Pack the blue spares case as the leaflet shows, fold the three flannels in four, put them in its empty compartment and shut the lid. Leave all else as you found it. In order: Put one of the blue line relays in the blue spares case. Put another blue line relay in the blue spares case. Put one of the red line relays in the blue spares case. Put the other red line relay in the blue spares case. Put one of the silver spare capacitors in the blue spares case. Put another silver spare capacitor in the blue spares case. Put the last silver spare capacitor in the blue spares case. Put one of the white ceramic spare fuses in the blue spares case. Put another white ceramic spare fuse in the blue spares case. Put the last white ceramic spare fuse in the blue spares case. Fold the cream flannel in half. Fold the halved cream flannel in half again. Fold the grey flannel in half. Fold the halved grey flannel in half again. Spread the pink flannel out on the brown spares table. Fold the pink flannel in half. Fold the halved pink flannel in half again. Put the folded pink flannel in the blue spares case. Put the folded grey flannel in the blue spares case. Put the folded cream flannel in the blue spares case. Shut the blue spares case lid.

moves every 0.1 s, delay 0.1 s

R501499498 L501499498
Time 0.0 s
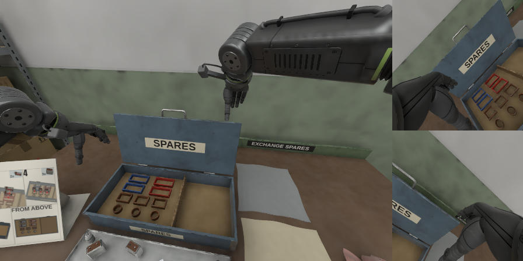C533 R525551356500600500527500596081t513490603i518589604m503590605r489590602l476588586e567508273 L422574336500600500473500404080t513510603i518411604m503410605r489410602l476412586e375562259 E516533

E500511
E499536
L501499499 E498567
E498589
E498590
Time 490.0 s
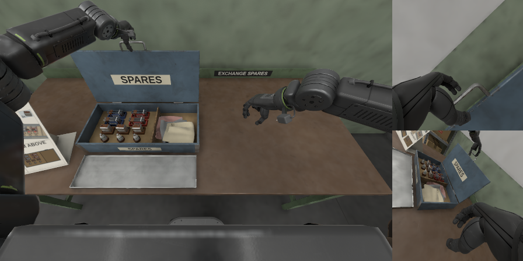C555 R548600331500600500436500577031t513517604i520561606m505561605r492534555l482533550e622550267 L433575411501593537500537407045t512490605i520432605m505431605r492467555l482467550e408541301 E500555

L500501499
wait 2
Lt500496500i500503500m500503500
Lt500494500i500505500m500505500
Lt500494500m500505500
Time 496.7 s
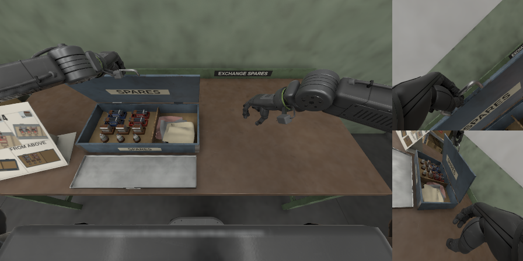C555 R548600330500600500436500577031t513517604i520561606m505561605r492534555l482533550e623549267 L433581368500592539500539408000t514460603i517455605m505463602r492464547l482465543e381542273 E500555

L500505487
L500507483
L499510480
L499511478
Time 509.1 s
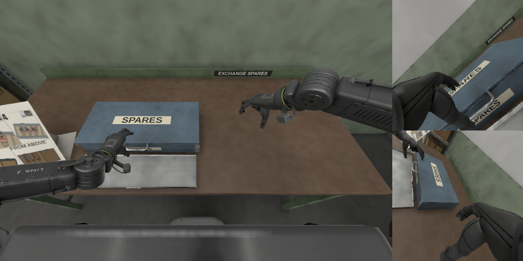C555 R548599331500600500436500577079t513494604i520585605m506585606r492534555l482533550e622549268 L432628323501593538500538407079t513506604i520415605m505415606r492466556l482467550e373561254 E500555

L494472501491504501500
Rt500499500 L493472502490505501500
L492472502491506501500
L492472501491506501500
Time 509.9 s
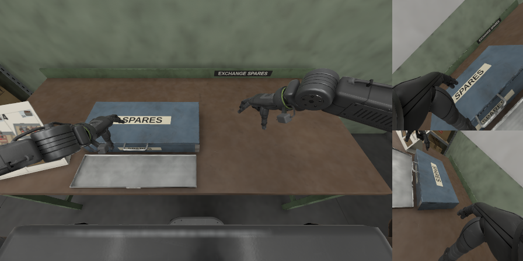C555 R548599331500600500436500577081t513490603i520589604m506589605r492534555l482533550e622549268 L428611323502598518489518402080t513511603i520411604m505410606r492466556l482467550e371554243 E500555

L494478501493505500500
L496483500495504500500
L497487500496503500500
L499492500
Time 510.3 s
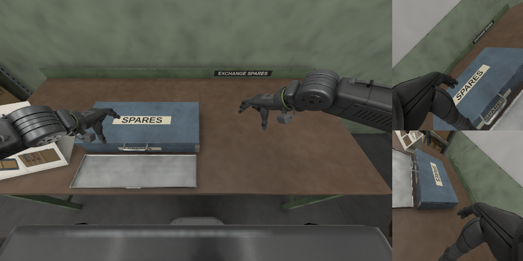C555 R548600331500600500436500577081t513490603i520589604m506589605r492534555l482533550e623550268 L426604324502599510483511402080t513511603i520411604m505410606r492466556l482467550e370553241 E500555

hold
hold
hold
hold
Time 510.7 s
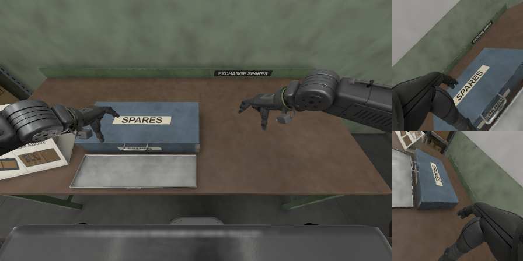C555 R548600331500600499436500577081t513490603i520589604m506589605r492534555l482533550e623550267 L426602324503600509482509402080t513511603i520411604m505410606r492466556l482467550e370552241 E500555

hold
hold
hold
hold
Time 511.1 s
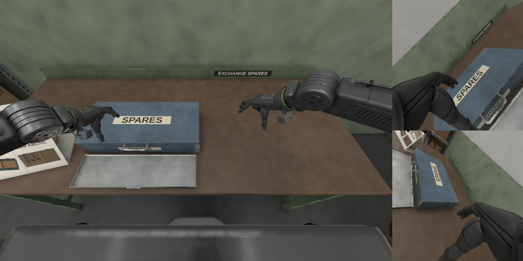C555 R548600331500600500436500577081t513490603i520589604m506589605r492534555l482533550e623550268 L426602324503600509482509402080t513511603i520411604m505410606r492466556l482467550e370552241 E500555

hold
hold
hold
hold
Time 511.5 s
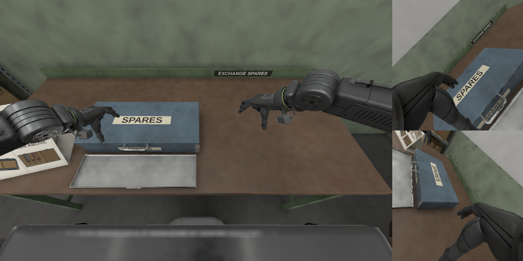C555 R548600331500600500436500577081t513490603i520589604m506589605r492534555l482533550e623550267 L426602324503600509482509402080t513511603i520411604m505410606r492466556l482467550e370552241 E500555

done
